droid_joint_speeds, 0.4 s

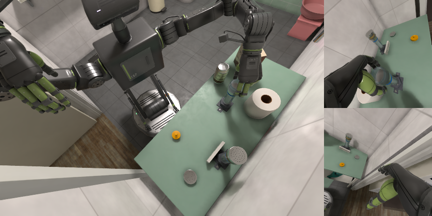R joints 165 50 -92 91 -63 115 -133, 276 -256 451, 0 0 -100, 100 0 0, 96, tips 15 -12 123, 21 106 124, 4 106 125, -13 107 122, -28 104 102. L joints 124 68 -100 103 107 -71 1, 464 284 189, 0 0 -100, -81 59 0, 64, tips 15 -7 125, 24 -86 125, 6 -86 125, -10 -40 63, -22 -39 56. Torso joints 304. Camera 615 -92 743, -40 10 -91, 52 84 -14

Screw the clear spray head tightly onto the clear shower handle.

[0.00, 0.00, 0.00, 0.00, 0.00, 0.00, 0.00, 0.00, 0.000, 0.000, 0.000, 0.000, 0.000, 0.000, 0.000, 0.000, 0.000, 0.000, 0.000, 0.000, 0.000, 0.000, 0.000, 0.31, -0.26, -0.27, 0.41, -0.92, -0.52, 2.37, 0.33, 0.000, 0.000, 0.000, -0.002, 0.001, 0.000, 0.000, 0.000, 0.000, 0.000, 0.000, 0.007, 0.000, 0.000, 0.006, 0.000]
